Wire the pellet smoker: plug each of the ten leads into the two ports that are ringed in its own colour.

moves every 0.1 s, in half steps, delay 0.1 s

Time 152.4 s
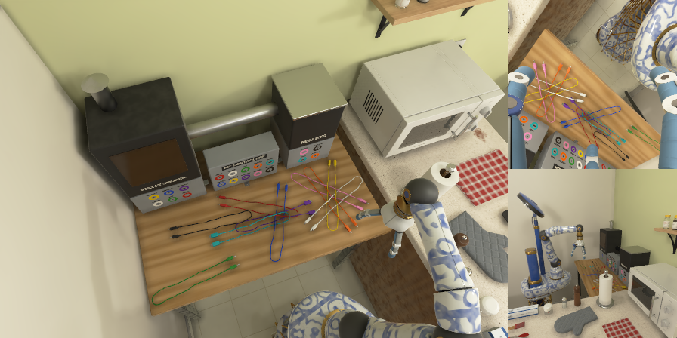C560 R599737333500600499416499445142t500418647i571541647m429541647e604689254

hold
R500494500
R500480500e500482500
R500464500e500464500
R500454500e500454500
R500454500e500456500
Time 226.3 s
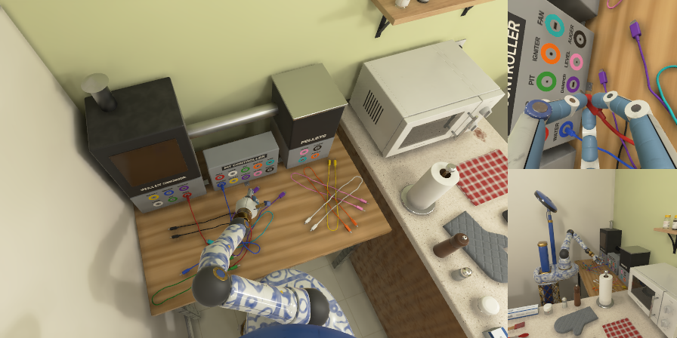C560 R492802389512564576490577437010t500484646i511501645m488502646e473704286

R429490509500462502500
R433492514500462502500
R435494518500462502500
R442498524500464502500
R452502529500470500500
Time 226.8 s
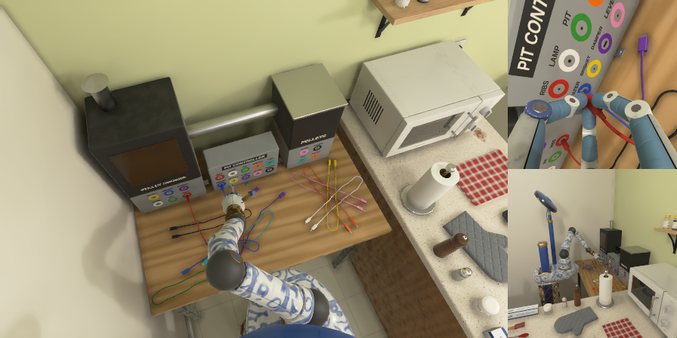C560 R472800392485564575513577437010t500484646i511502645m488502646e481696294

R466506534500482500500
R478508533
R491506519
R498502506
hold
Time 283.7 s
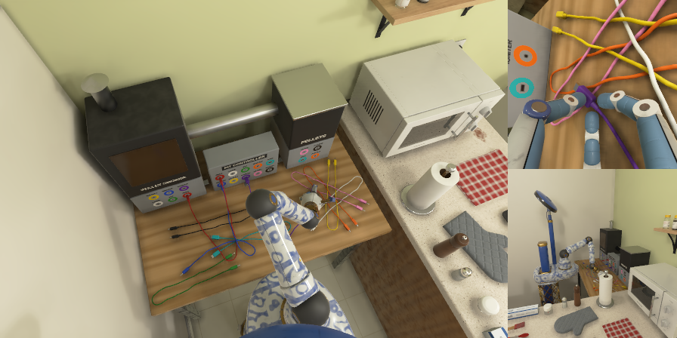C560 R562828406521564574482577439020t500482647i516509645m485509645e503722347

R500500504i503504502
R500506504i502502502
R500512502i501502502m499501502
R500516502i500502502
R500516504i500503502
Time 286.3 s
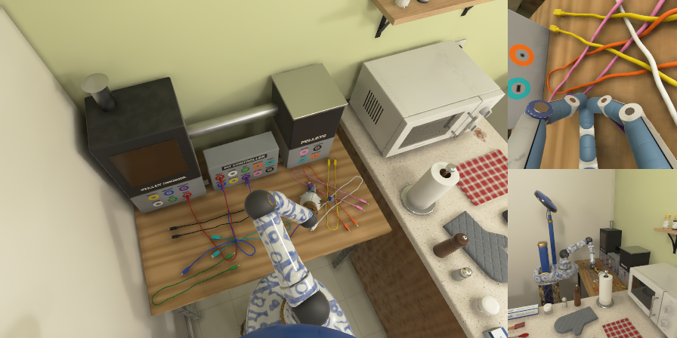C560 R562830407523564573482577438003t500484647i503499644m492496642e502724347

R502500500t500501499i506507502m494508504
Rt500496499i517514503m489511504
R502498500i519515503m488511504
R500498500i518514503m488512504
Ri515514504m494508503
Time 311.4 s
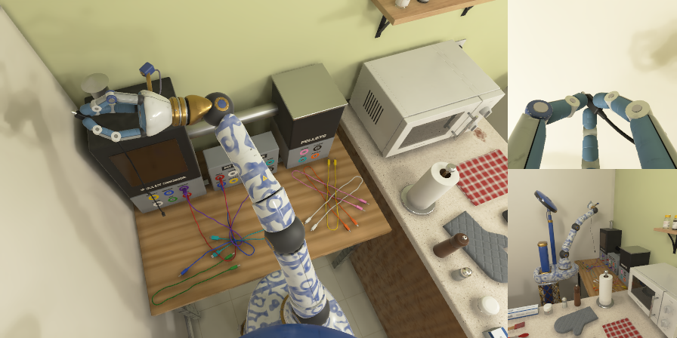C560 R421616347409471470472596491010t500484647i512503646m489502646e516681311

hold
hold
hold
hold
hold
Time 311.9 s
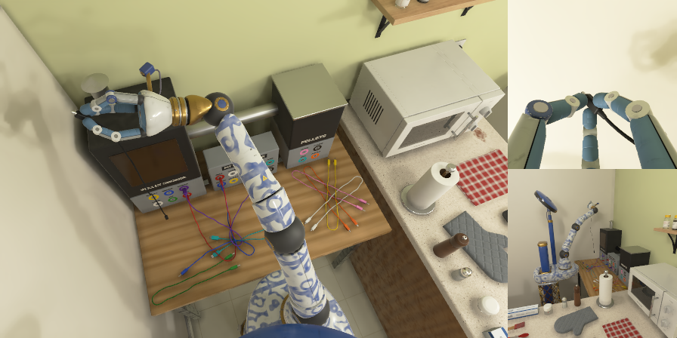C560 R421616347409471470472596491010t500484647i512503646m489502646e516681311

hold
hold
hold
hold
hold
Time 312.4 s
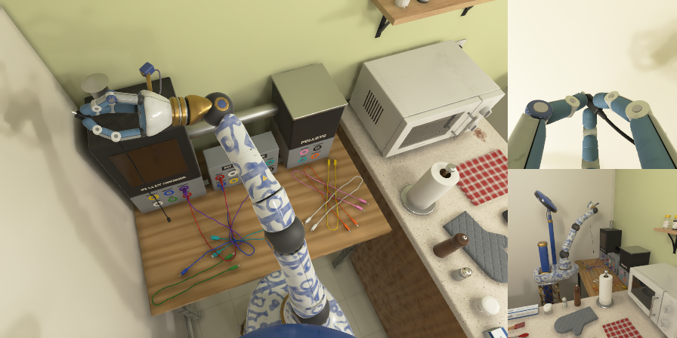C560 R421616347409471470472596491010t500484647i512503646m489502646e516681311

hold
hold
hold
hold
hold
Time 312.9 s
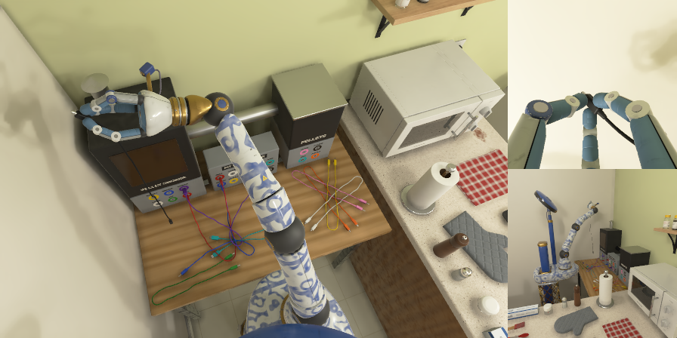C560 R421616347409471470472596491010t500484647i512503646m489502646e516681311

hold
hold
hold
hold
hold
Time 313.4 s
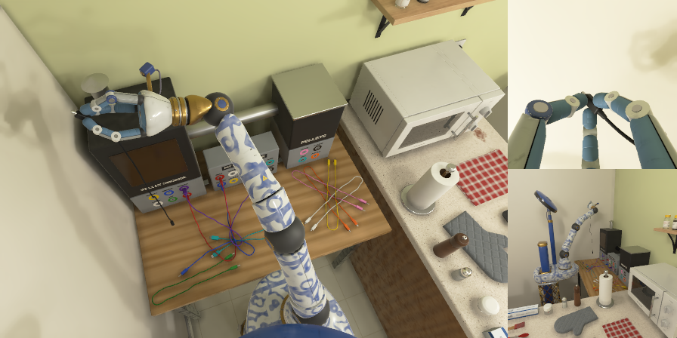C560 R421616347409471470472596491010t500484647i512503646m489502646e516681311

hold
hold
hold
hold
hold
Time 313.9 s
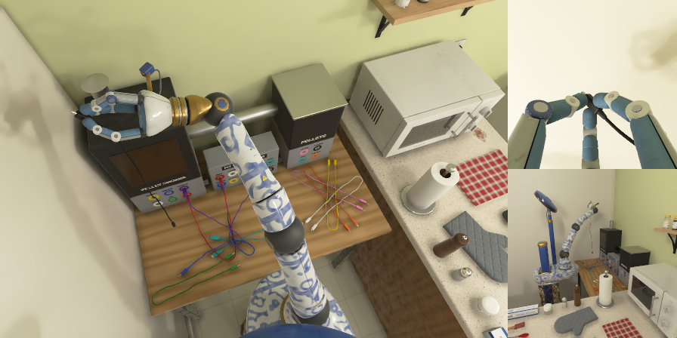C560 R421616347409471470472596491010t500484647i512503646m489502646e516681311

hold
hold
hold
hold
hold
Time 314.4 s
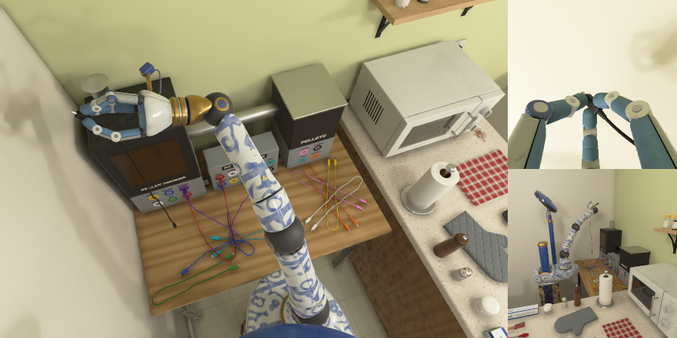C560 R421616347409471470472596491010t500484647i512503646m489502646e516681311

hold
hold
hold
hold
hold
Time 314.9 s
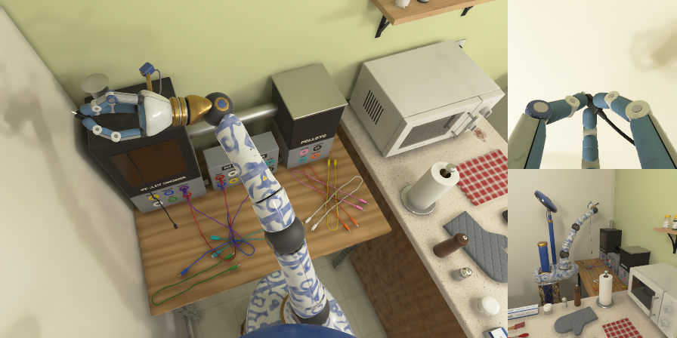C560 R421616347409471470472596491010t500484647i512503646m489502646e516681311

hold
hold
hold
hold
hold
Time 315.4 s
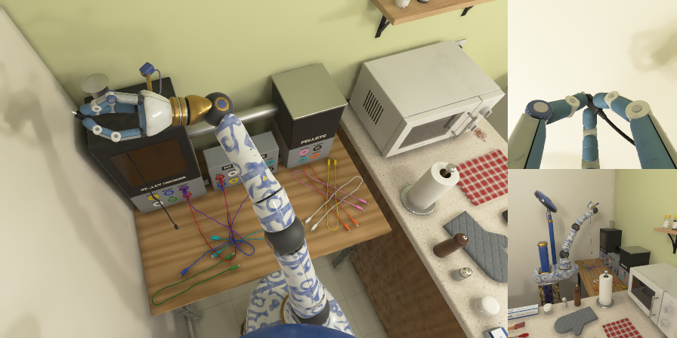C560 R421616347409471470472596491010t500484647i512503646m489502646e516681311

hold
R508502501500502500500
R518504503
R528504502500504500500
R534508506500506498500
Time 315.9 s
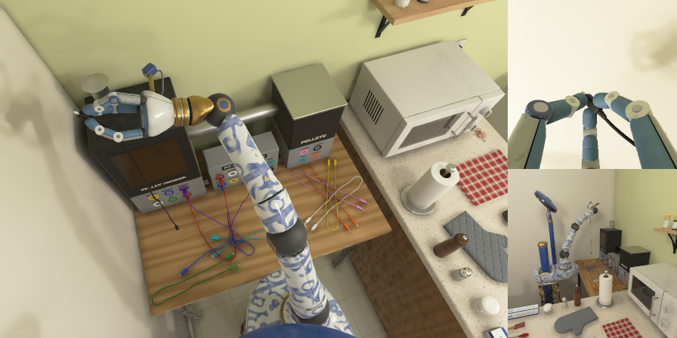C560 R423617347409470471472596491010t500484647i512503646m489502646e518680309

R544510505500508496500
R552514505500508496500
R562516508502510496500
R569518511502512496500
R577520511500512496500
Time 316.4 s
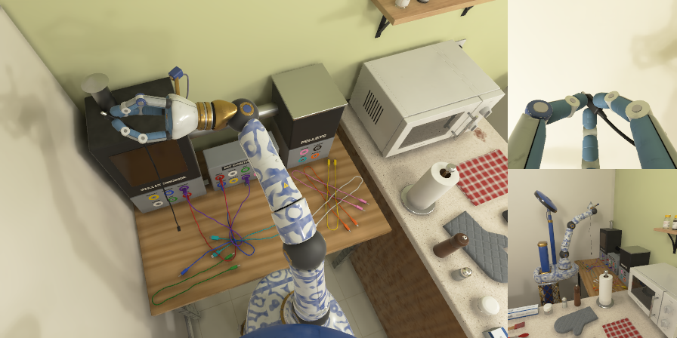C560 R436620349407472477473596494010t500484647i512503646m489502646e527675299

R587522512500512496500
R595526514502514494500
R603528515502516494500
R613530515501516492500
R623532518501516492500
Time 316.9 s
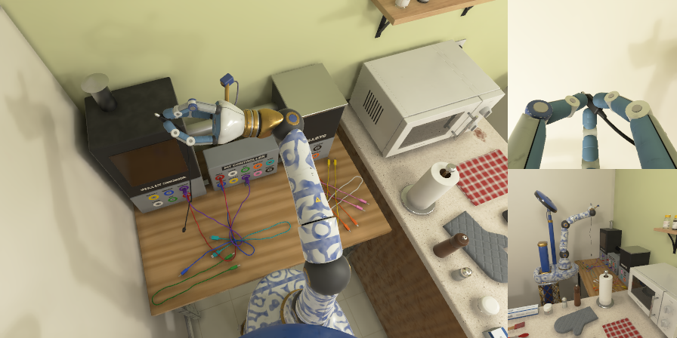C560 R460627353404475490476597498010t500484647i512503646m489502646e537672286

R631536521501516492500
R639540521501516492500
R641544521501516490500
R639550521501516490500
R633562519499516488500
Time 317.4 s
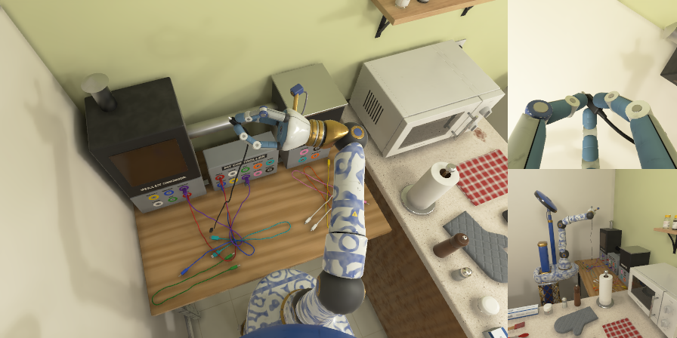C560 R495637358402482505482598501010t500484647i512503646m489502646e542671278

R621576516497514486500
R588600506497514482500
R542620497497514478500
R479620483495514478500
R428612473495514478500e508508404
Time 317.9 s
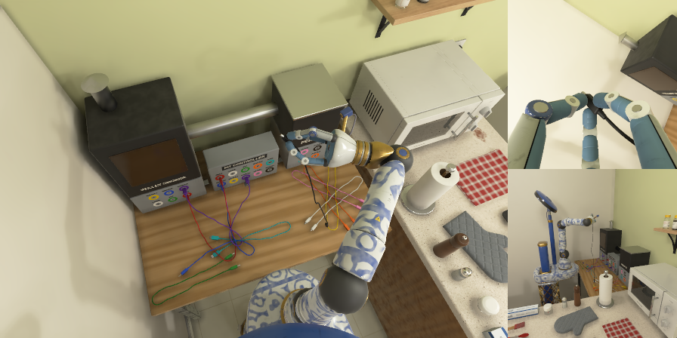C560 R521661360402494520494600501010t500484647i512503646m489502646e544671277

R402606474495516478500e506512400
R399608479495516478500
R410618494493516478500
R425626509491516477500
R448632529489518477500
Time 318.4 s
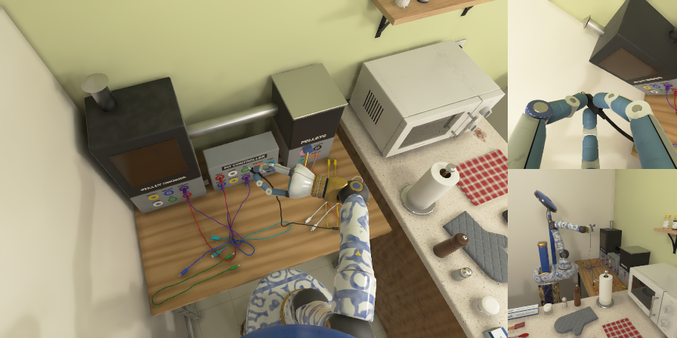C560 R499692356406512533511599496010t500484647i512503646m489502646e544674256

R471634544489518477500
R496634560489518477500
R515630571489520477500
R529628572489522479500
R538626571489522479500
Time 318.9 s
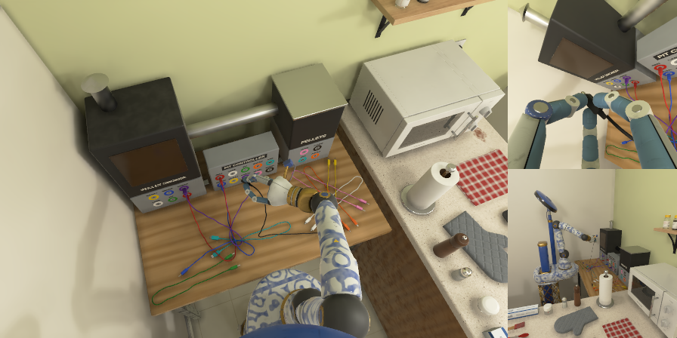C560 R494728368417533544529595484010t500484647i512503646m489502646e542672267

R548624567489522481500
R556622566487522481500
R566620560487524483500
R574620557487526483500
R577620553487528483500
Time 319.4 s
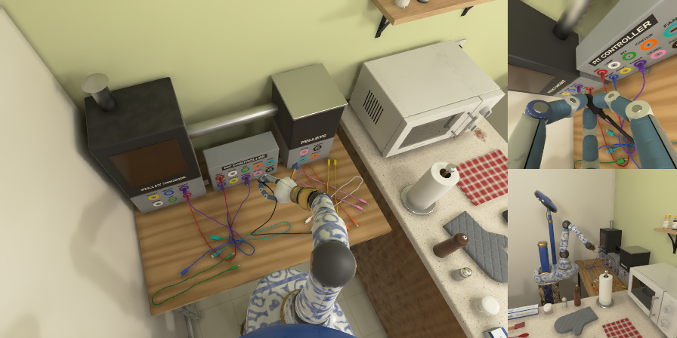C560 R507761385433550554539586468010t500484647i512503646m489502646e540672294

R573622551485530485500
R563630544487532487500
R548634539491532491500
R515630551496532496500
R485620569500534498500
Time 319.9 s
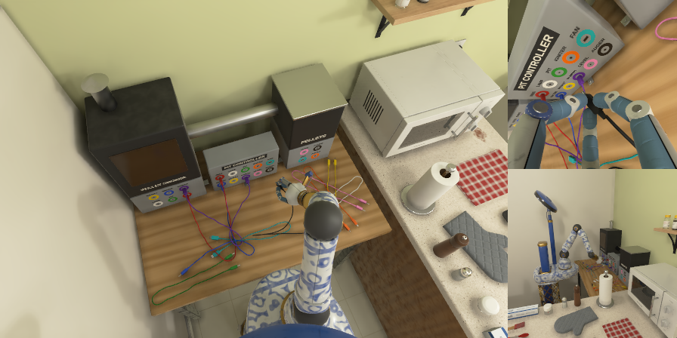C560 R525795396453564562537577449010t500484647i512503646m489502646e539683322

R470592584500534498500
R466562590500530498500e424566555
R471538576502524498500e428552533
R476524557502518500500e443538518
R486512531e465522508
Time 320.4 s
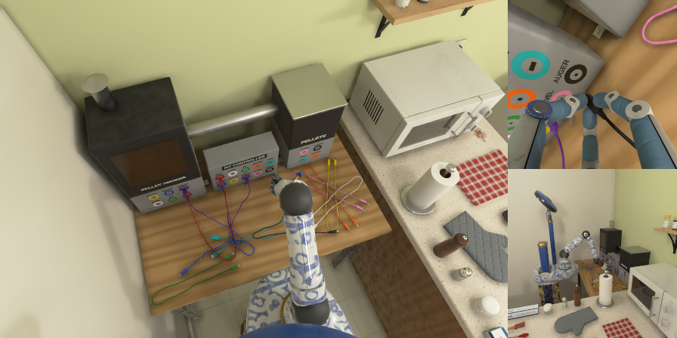C560 R520817416471565571525576440010t500484647i512503646m489502646e525702342

Re484508503
hold
R500498502
R500500502500502500500
hold
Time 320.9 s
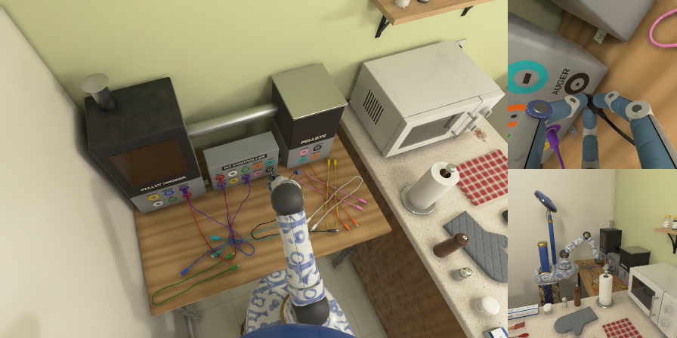C560 R518818420474564572522577439010t500484647i512503646m489502646e521705343

R500498506500504498500
R495496514498510498500
R493498518498512500500e470504494
R493498516500508500500e472508496
R495500510e482508499
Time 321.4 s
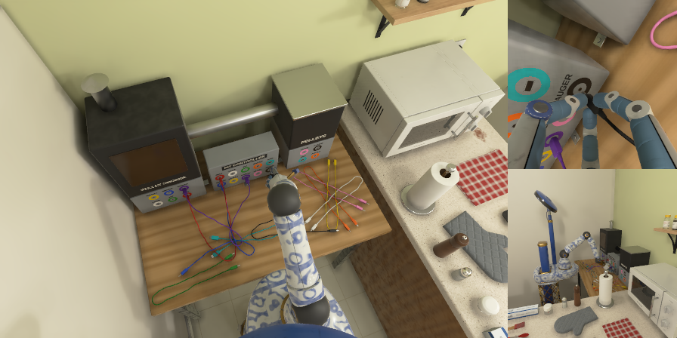C560 R518818423479565573518576437010t500484647i512503646m489502646e517705342

R497502508e492506501
R496502506e496504502
R495500508e498502502
R497498510500496502500e510502505
R501498512498490504500
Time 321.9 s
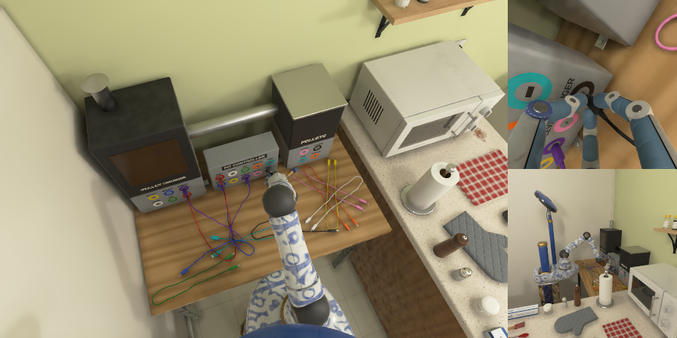C560 R517818425480565573518576437010t500484647i511504646m489503646e515706343

R501498512498488506500
hold
R495500508502506498500
R488500505505520490500
R486500505505522490500
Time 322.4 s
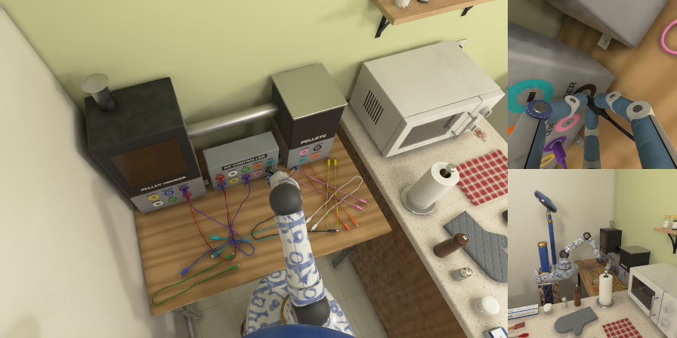C560 R517818425476565572519576437011t500484647i512505647m490505646e518706344

hold
R499500508500498500500
R503500510500486506500
R503498510499486508500
R501498508500496504500
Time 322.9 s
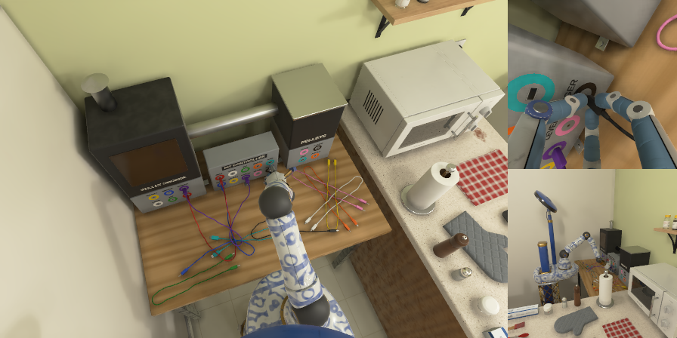C560 R516818426481565573518576437011t500484647i512505647m490505646e514707342

R498498506502502500500
R496500506
hold
R498500506500500500500
hold
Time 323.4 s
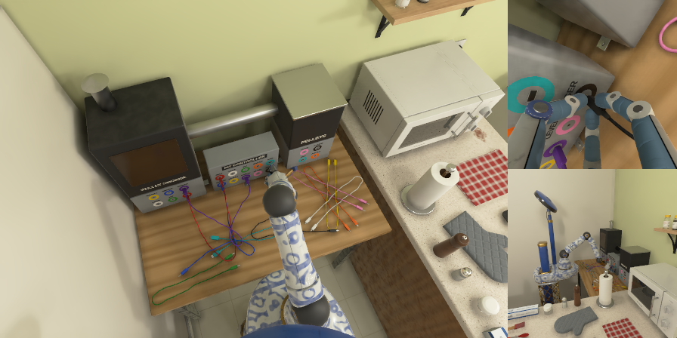C560 R516818426480565573517576437011t500484647i512505647m490506646e515707343

hold
Ri492498497m508498497
R498500502i499500500m501500500
Rt500499500i501500500m499500500
R500500500t500498500i501501500m499501500
R505498490502496500500t500497500i501501499m498501499
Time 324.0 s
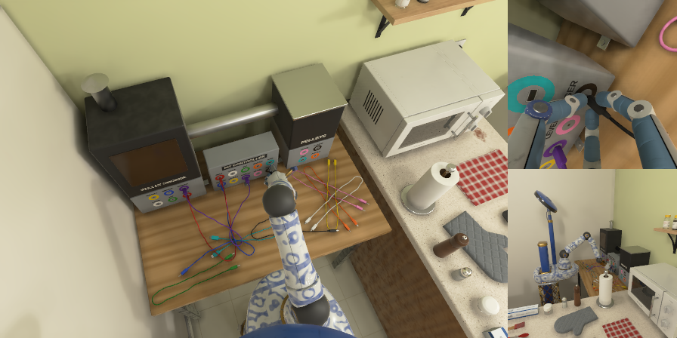C560 R516818426480565573518576437014t500484647i514506648m488506647e515706343

R507498478502492500500t500496500i501502499
R508498474502490500500t500499500i502502499m498502500
R505498478500492500500i501501500m498501500
R503498488500496502500i502502500m497502500
Ri501502500m498502500
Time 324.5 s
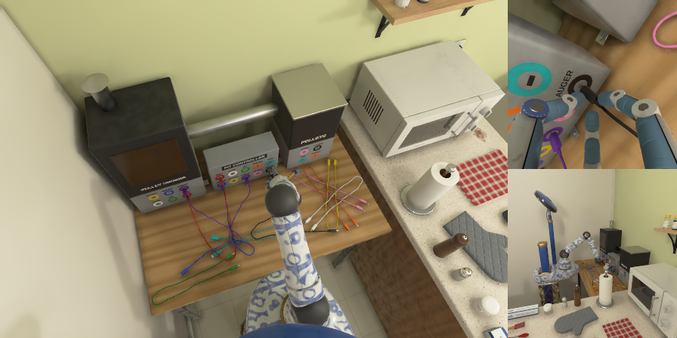C560 R517817421475564572521576439019t500481647i516507647m486508646e517705342

Rm498501501
Ri500501500m499501501
hold
R502504502
R502508506
R500510506
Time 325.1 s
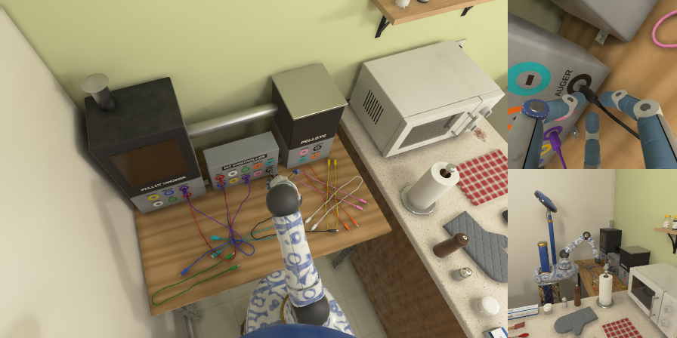C560 R518818421475564572521577439022t500481647i517509647m484510647e517705343

R500508506
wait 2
R500500500
hold
Rt500503500i492496500m508495500
Ri484491495m516491495
hold
